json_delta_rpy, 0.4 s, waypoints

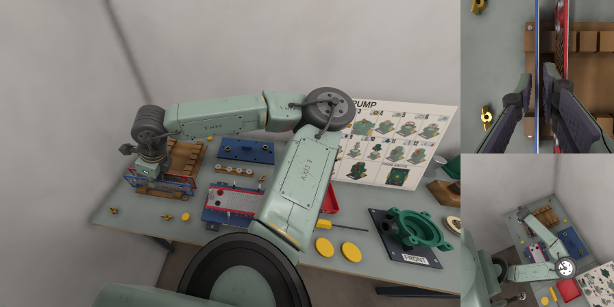R 468 307 82, -1 34 -94, 100 0 -1, 13. Base. Camera 234 13 518, 66 11 -74, 16 -99 0

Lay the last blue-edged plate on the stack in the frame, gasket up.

{"arm": {"position": {"x": 0.4, "y": -0.1, "z": 0.3}, "grip": 0.00}, "base": {"forward": -0.6, "left": 0.3, "turn_left": 0.0}}
